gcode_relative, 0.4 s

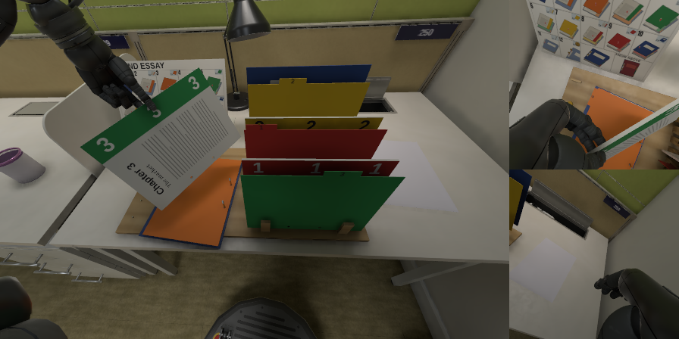R 370 -478 384, 0 0 -100, 100 0 0, 96, tips 15 -12 123, 21 106 124, 4 106 125, -13 107 122, -28 104 102. L 470 329 288, -15 -66 -74, -44 -62 64, 1, tips 15 -38 124, 24 -54 125, 6 -54 123, -10 -43 56, -22 -42 51. Base. Head 13 40. Camera 164 18 497, 62 17 -76, 22 -98 -4

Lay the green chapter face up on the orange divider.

T1 G91 G1 X-0.1 Y0.3 Z0.2
T2 G91 G1 X-27.9 Y6.9 Z-15.9 A-11.4 B11.8 C16.2 S0.0
T2 M100 (thumb) 0.7 -1.0 -0.3
T2 M100 (middle) -0.1 -0.5 1.2
